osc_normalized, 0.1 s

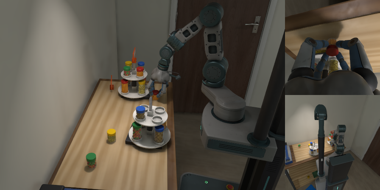R 452 -175 62, 20 0 -98, 69 71 14, 38, tips 0 -29 158, 28 0 157, 0 28 158, -29 0 158. Base. Camera 200 1084 806, 22 -83 -51, -96 -26 2

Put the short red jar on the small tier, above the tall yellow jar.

[0.000, 0.000, 0.000, 0.000, 0.000, 0.000, 0.74, 0.000, 0.032, -0.016, -0.048, 0.000, -0.024, 0.000, -0.048, -0.023, 0.048, 0.000, -0.022, 0.000, 0.000, 0.000]
